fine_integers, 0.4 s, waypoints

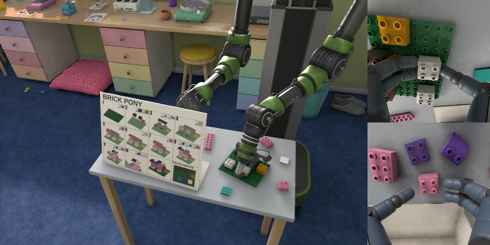R 450 -411 26, 0 0 -100, 3 100 0, 43, tips 0 -30 130, 12 29 131, -12 29 131. L 540 -120 19, -3 1 -100, 94 -33 -3, 31, tips 0 24 129, 12 -24 130, -12 -24 130. Base. Camera 1244 -96 848, -72 -26 -65, -30 95 -5
44999,-41111,2558,-447,-31380,34,4252,0,-3044,12956,1152,2916,13055,-1151,2920,13071,53964,-11969,1885,-25456,-18017,230,3068,0,2421,12897,1151,-2355,12986,-1152,-2358,13023,0,0,0

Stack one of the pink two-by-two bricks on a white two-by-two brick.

44949,-41070,545,-438,-31399,43,3022,0,-2361,12955,1152,2248,13053,-1152,2251,13070,54035,-11943,4240,-25550,-18085,97,2163,0,1926,12750,1152,-2022,12946,-1151,-2017,12975,11,-2,1
